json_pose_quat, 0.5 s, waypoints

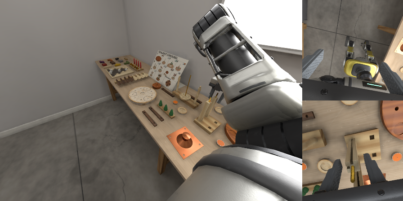R 275 -626 995, 0 0 -100, -100 -1 0, 44. L 306 152 1407, 0 0 -100, 0 -100 0, 110. Base. Head -35 40. Camera 110 -49 1371, 63 -44 -64, -57 -82 0
{"right": {"position": [0.275, -0.626, 0.995], "rotation": [0.000, -0.709, 0.705, 0.001], "gripper": 0.044}, "left": {"position": [0.306, 0.152, 1.407], "rotation": [0.000, -1.000, 0.000, 0.000], "gripper": 0.110}, "base": [0.000, 0.000, 0.000], "head": [-0.609, 0.696]}

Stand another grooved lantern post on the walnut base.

{"right": {"position": [0.274, -0.626, 0.983], "rotation": [0.000, -0.706, 0.708, 0.001]}}
